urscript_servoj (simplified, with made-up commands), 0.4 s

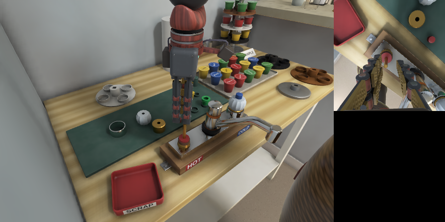R joints -24 6 37 104 -1 32 -17, 458 194 165, 1 0 -100, 67 -74 1, 28. Torso joints 414. Camera 174 451 471, 63 -46 -62, -60 -80 -2
servoj([-0.4268, 0.1002, 0.6520, 1.8198, -0.0113, 0.5571, -0.2962])
rq_move(201)
set_torso([0.414])

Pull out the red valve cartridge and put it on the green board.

servoj([-0.4276, 0.1690, 0.7020, 1.7996, 0.0016, 0.4672, 0.3709])
